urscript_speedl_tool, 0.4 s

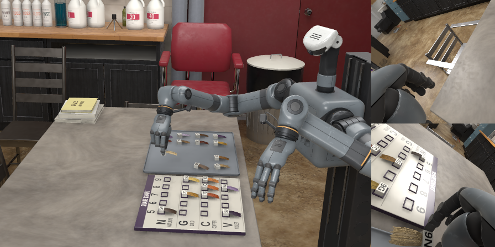R -71 780 1835, -1 100 -3, -31 -4 -95, 11, tips 16 26 123, 25 63 125, 6 44 64, -13 42 56. L 237 631 1242, 0 100 0, 54 0 84, 96, tips 17 13 122, 29 -106 123, 6 -107 125, -18 -107 121. Base. Camera 1633, 1 34 94, 100 -2 0

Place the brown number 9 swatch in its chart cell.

speedl(in_tool([0.087, 0.180, 0.034, 0.01, 0.01, 0.03]), a=5) # right
rq_move(255) # right
set_thumb([0.000, 0.000, 0.000]) # right
set_index([0.000, 0.000, 0.000]) # right
set_middle([0.000, 0.000, 0.000]) # right
set_ring([0.000, 0.000, 0.000]) # right
speedl(in_tool([0.000, 0.000, 0.000, 0.00, 0.00, 0.00]), a=5) # left
rq_move(0) # left
set_thumb([0.000, 0.000, 0.000]) # left
set_index([0.000, 0.000, 0.000]) # left
set_middle([0.000, 0.000, 0.000]) # left
set_ring([0.000, 0.000, 0.000]) # left
set_base([0.000, 0.000, 0.000])
